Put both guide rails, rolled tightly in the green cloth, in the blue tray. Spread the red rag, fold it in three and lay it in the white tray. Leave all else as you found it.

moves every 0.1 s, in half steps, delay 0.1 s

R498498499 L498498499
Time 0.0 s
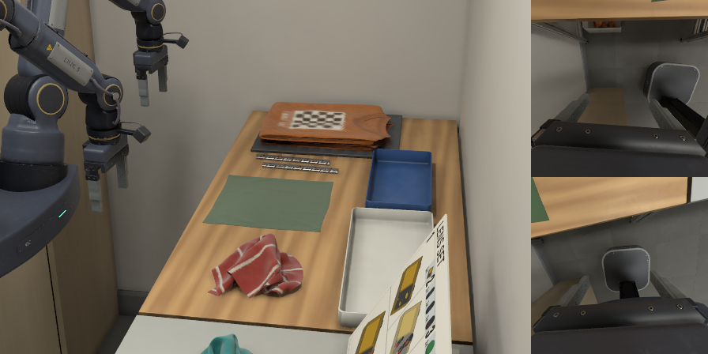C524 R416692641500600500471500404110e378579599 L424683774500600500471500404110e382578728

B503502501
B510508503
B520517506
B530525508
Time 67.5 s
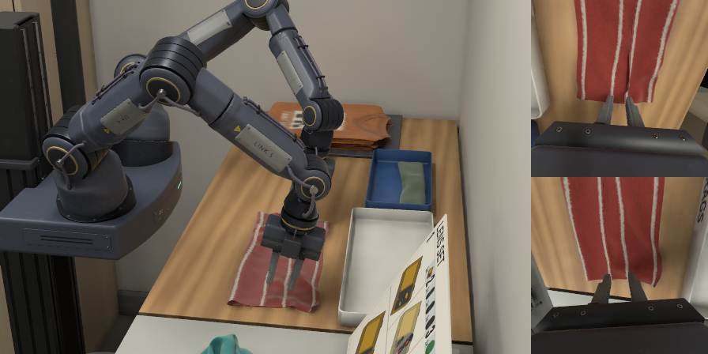C524 R504715592478598504597522486031e458606584 L516715672479598504403478513025e497612725

R573488486496500467500 L570488478493500468500
R556490489495500473500 L554490484495500473500
R531492495 L530494492
R510496498499500493500
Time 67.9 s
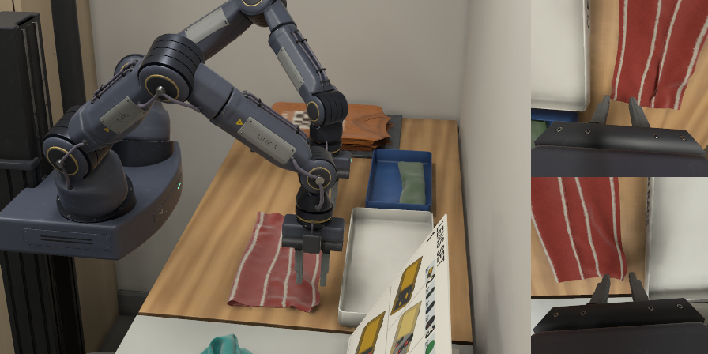C524 R518713589499600500599501486033e457605584 L529712668499600500401499514034e495609723

R500498500
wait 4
L499500502
hold
hold
hold
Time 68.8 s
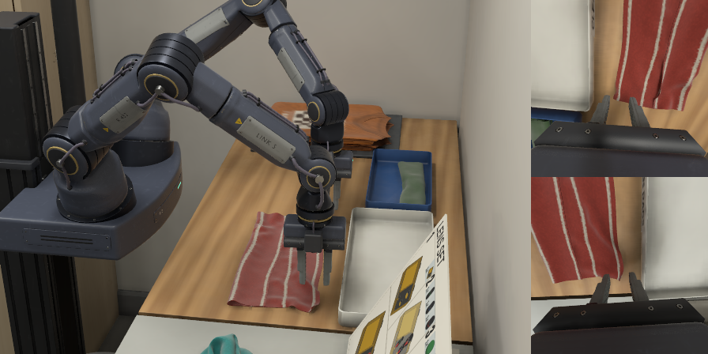C524 R519712589500600500599500486033e457605584 L530713668499600500401499514034e495609722

R500518500499498502500 L501516498500498500500
R502538501500496504500 L503536495e518530491
R503546499 L503544495501498503500
R502540501501498503500 L499540497
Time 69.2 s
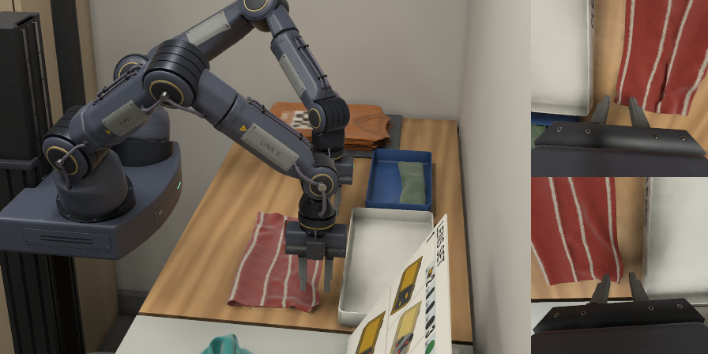C524 R519718589498600500599502487033e459607584 L530717667499600500401499513034e497611721

R499534502 L498534499
R497530501 L497532501
R497520501 L499520502
L499506502
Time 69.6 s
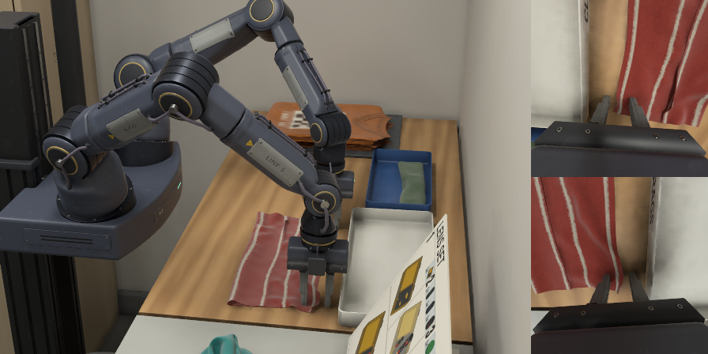C524 R519725588497600501599503488034e463612583 L530725667498600501401498512034e499617719

R499502502500500500466 L499502502498500499466
hold
L497502501500500500500
hold
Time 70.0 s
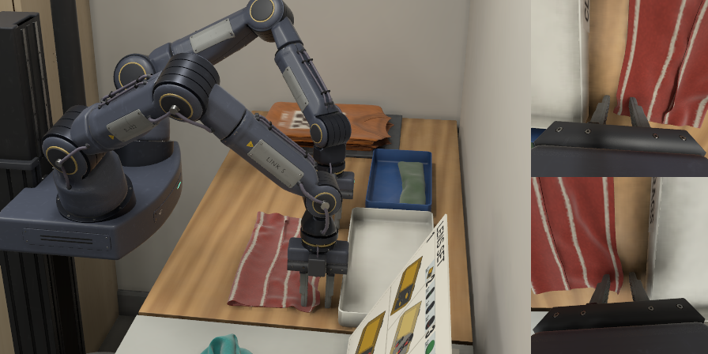C524 R519725588497600501599503488034e463613583 L530725667498600500401498512034e499617719

hold
L499502502
hold
hold
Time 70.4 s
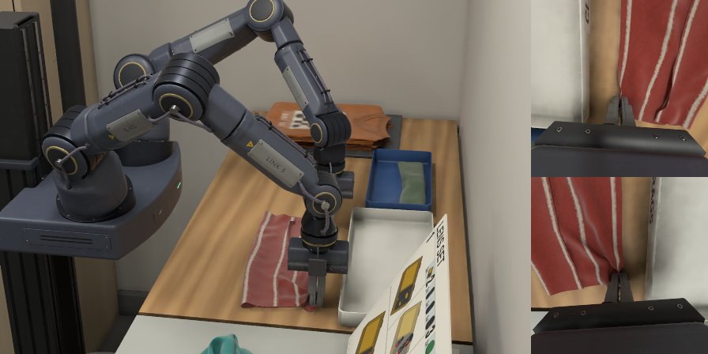C524 R519725588497600501599503488002e463613583 L530724667498600500401498512003e499617719

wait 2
R488480503498500495500 L488484506500500496500
R477458507498502490500 L474462508500500491500
R460442510496502485500 L453448511500500487500
R446444512497500483500 L439448513498500481500
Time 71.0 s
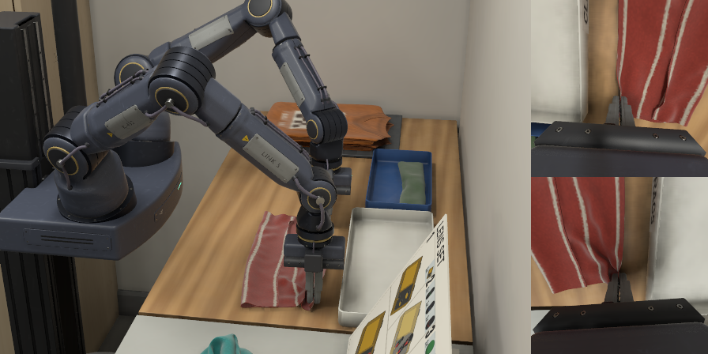C524 R518723589499600500599501488002e460608583 L529722667500600500401500512002e497613720

R431460514496500480500 L424460515497500479500
R427482514496500480500 L417480516496500480500
R431502514496500480500 L422500516497500483500
R439514513497500483500 L430514513497500483500
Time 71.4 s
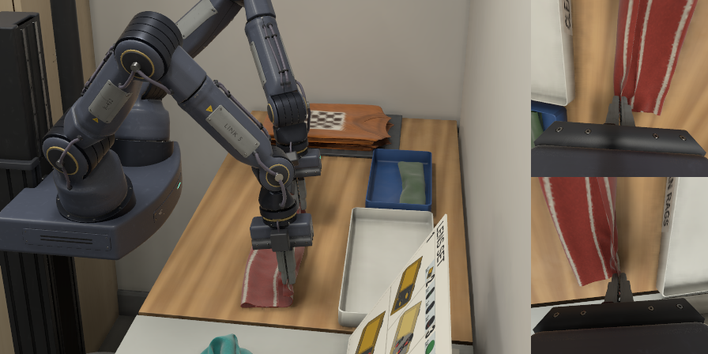C524 R505713591514599497598486487002e447595586 L514713670515599498402515512002e486597720

R443526513499500484500 L437528512499500484500e461476437
R450532512498500486500 L444532511498500486500e464488426
R456534513499500488500 L451534510499500488500e466494422
R464530512499498493500 L460528510498500490500e471502431
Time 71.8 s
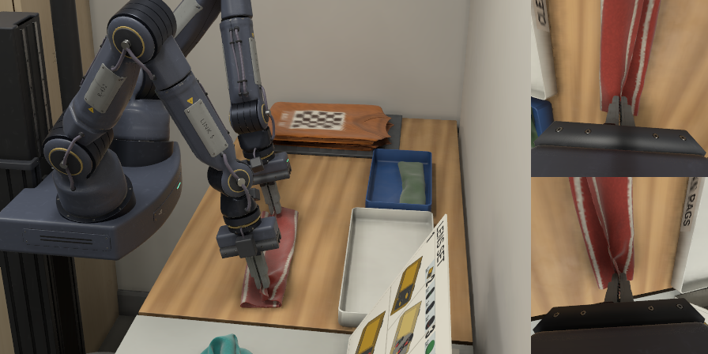C524 R493718594526597495596474488002e447590594 L501718673526597496404526512002e477591709

R473520505497500492520 L472520509499500493520e481506451
L485510504e491504476
L495502502e499502493
Le503502499
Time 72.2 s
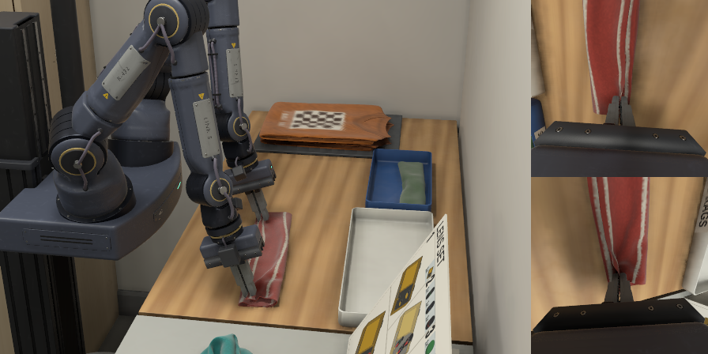C524 R488722595531595494594469488002e458590613 L495722674530595495406531512008e472591698

hold
hold
hold
hold
R493482501 L493482501
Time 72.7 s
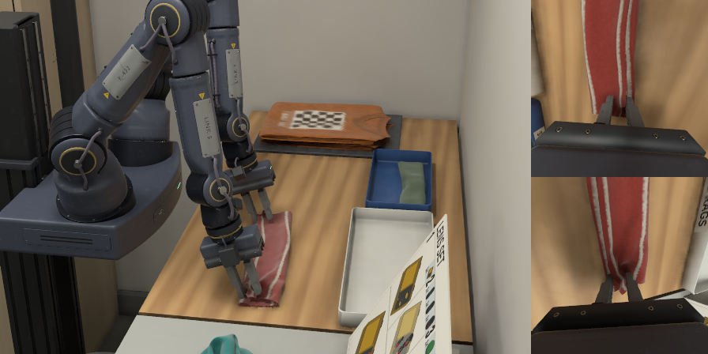C524 R488722595531595494594469488022e458591613 L495723674530595495406531512022e473592698

R487466505501500503511 L489466499500500500510
R486466511503500508500 L490464493500500504500
R495472515501500512500e430490405 L496472485501500512500
R501474516500500513500 L502476481502500514500
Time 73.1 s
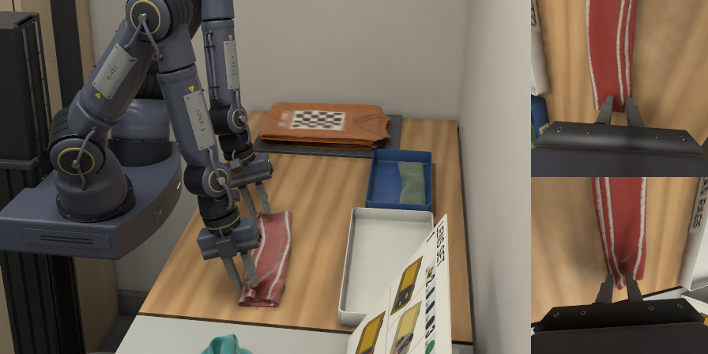C524 R487718596529595494595470488022e449586605 L494718674530595495405530512022e469588701

R499474522501500516509 L500476480501500516510
R499476526504500520500 L502478477502500519500
R502480534506500525500 L506480468504500524500
R502486528506500520500 L506486474503500521500
